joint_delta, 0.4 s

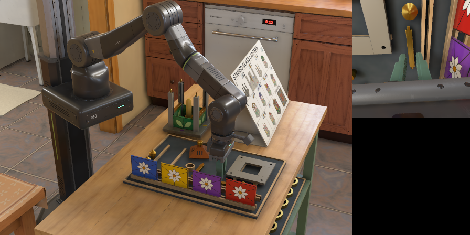R joints -8 71 49 0 61 -17, 743 29 54, 0 0 -100, 43 -90 0, 17. Torso joints 487. Base. Camera 1669 -990 958, -66 59 -46, 67 74 -1

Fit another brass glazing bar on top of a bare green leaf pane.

R500508498500494500500 B500500500
